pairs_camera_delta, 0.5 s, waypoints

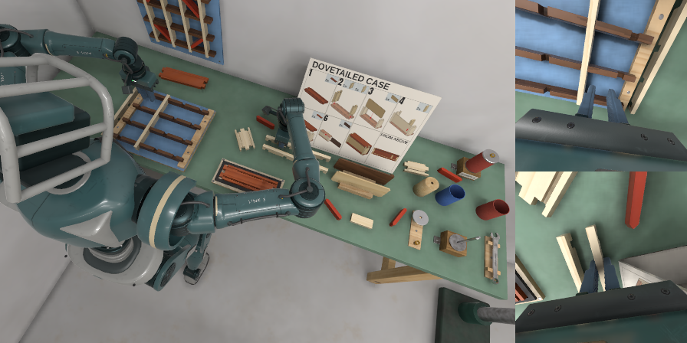R 93 -109 1030, -6 41 91, 35 -85 40, 12. L -403 -276 1009, -5 40 91, -94 -33 10, 22. Base. Camera 1783, 6 -41 -91

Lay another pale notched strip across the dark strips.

R: position x=+0 y=-1 z=-3 rotation rx=+0.1 ry=+0.1 rz=+0.0 grip=-11 | L: position x=-91 y=-28 z=+28 rotation rx=-0.3 ry=-0.2 rz=+0.6 grip=-5
